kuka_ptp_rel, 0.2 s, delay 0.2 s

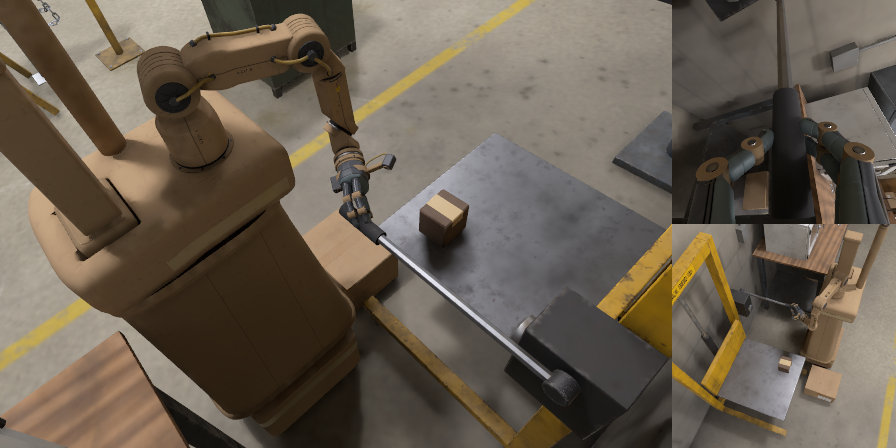R joints 18 86 91 -107 99 164, 205 -276 938, -51 -85 -15, -34 4 94, 19, tips 0 -14 121, 10 19 123, -10 19 123. Torso joints 555. Camera -92 -675 1619, 30 51 -80, 76 -64 -12

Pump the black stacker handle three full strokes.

PTP_REL {A1 5.44, A2 -21.44, A3 5.03, A4 6.54, A5 -5.50, A6 -21.08}
GRIP(4.5)
